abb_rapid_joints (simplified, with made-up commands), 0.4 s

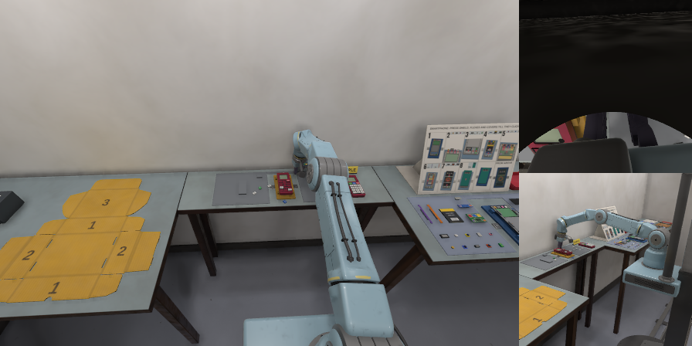R joints 5 77 6 38 -24 70 -31, 793 -36 820, 10 2 -99, 17 -98 0, 18. Torso joints 543. Camera 23 181 1536, 73 -4 -68, -5 -100 0
MoveAbsJ [5.0,76.8,6.0,37.6,-24.3,70.4,-31.1], v10, fine, tool0;
g_MoveTo 18.1;
Set_torso [542.7];

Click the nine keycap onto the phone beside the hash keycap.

MoveAbsJ [5.1,77.2,6.1,37.2,-24.4,70.5,-31.8], v10, fine, tool0;
g_MoveTo 11.0;
